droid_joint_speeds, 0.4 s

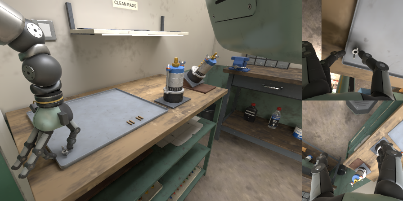R joints 140 35 -124 120 -69 34 79, 447 -184 362, 0 0 -100, 0 100 0, 126, tips 0 -75 145, 23 74 147, 0 74 147, -23 74 147. L joints 81 105 -123 126 -56 -21 -107, 200 471 28, -3 1 -100, 85 -52 -4, 32, tips 0 24 145, 23 -99 132, 0 -25 145, -23 -102 130. Torso joints 833. Base. Camera -153 219 343, 92 -2 -40, -2 -100 2

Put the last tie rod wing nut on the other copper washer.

[0.00, 0.00, 0.00, 0.00, 0.00, 0.00, 0.00, 0.00, 0.000, 0.000, 0.000, 0.000, 0.000, 0.000, 0.000, 0.000, 0.000, 0.000, 0.000, 0.000, 0.00, 0.01, 0.03, 0.02, -0.03, 0.00, 0.01, 0.87, 0.000, 0.000, 0.000, 0.000, 0.000, 0.000, 0.000, 0.006, 0.003, 0.000, 0.000, 0.000, -0.001, 0.000, 0.000, 0.000]
